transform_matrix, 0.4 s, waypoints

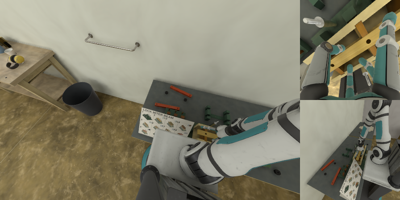R 281 -220 184, 1 -7 -100, -100 2 -1, 54, tips 0 -34 146, 106 -34 135, 20 28 146, -21 29 146, -110 -36 131. Base. Camera 6 204 950, 48 15 -86, 29 -96 0
matrix: -0.019 -1.000 0.014 0.281 -0.997 0.018 -0.068 -0.220 0.068 -0.015 -0.998 0.184; gripper: 0.054; thumb: 0.000 -0.034 0.146; index: 0.106 -0.034 0.135; middle: 0.020 0.028 0.146; ring: -0.021 0.029 0.146; little: -0.110 -0.036 0.131
base: 0.000 0.000 0.000

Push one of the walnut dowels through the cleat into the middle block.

matrix: -0.019 -1.000 0.012 0.284 -0.997 0.018 -0.070 -0.221 0.070 -0.013 -0.997 0.226; thumb: 0.000 -0.034 0.147; index: 0.112 -0.036 0.130; middle: 0.021 0.028 0.146; little: -0.112 -0.036 0.130
base: 0.000 0.000 -0.001
